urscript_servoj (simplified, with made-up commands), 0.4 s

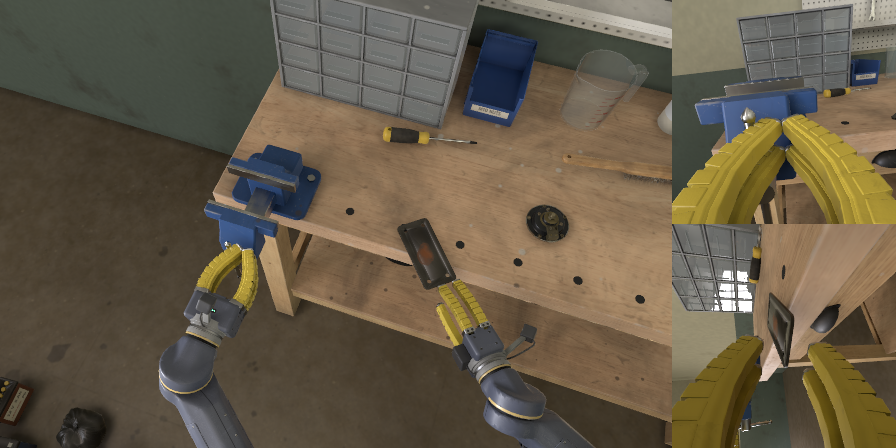R joints -8 8 -30 127 -26 -63 -32, 511 -129 16, 97 -7 -24, -24 2 -97, 41. L joints 21 10 7 87 -109 63 -87, 722 201 93, 70 -71 7, -71 -70 0, 0. Camera 261 215 1007, 43 -19 -88, -41 -91 -1
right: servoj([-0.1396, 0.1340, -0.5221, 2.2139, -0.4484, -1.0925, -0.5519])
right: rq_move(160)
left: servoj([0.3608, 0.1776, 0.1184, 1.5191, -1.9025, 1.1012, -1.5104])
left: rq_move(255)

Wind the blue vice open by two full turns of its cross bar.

right: servoj([-0.1239, 0.1366, -0.5144, 2.1962, -0.4382, -1.0859, -0.5509])
right: rq_move(161)
left: servoj([0.3615, 0.1774, 0.1182, 1.5176, -1.9023, 1.1011, -1.5108])
